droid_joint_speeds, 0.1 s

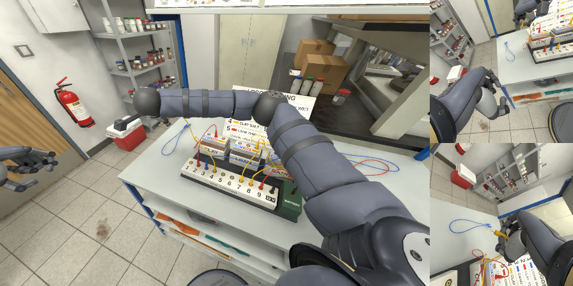R joints 95 16 -87 90 40 -89 57, 650 -39 245, 28 -34 -90, 96 17 24, 0, tips 17 36 105, 19 56 108, 7 45 63, -10 43 56, -22 42 51. L joints 98 76 -87 102 115 -64 0, 499 299 244, -17 -30 -94, -86 51 -1, 14, tips 17 -27 107, 17 -68 108, 6 -43 74, -10 -41 66, -21 -39 60. Torso joints 707. Base. Head -22 42. Camera 128 -31 565, 69 -28 -67, -38 -92 0

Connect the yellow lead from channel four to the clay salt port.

[0.10, 0.48, -0.18, 0.48, -0.13, 0.36, -0.49, 1.00, 0.000, 0.000, 0.000, 0.000, 0.000, 0.000, 0.000, 0.000, 0.000, 0.000, 0.000, 0.000, 0.000, 0.000, 0.000, 0.01, -0.02, 0.01, -0.04, 0.02, -0.02, -0.01, 0.85, 0.000, 0.000, 0.000, 0.000, 0.000, 0.000, 0.000, 0.000, 0.000, 0.000, 0.000, 0.000, 0.000, 0.000, 0.000, -0.011, 0.000, 0.000, 0.00, 0.00, 0.00]
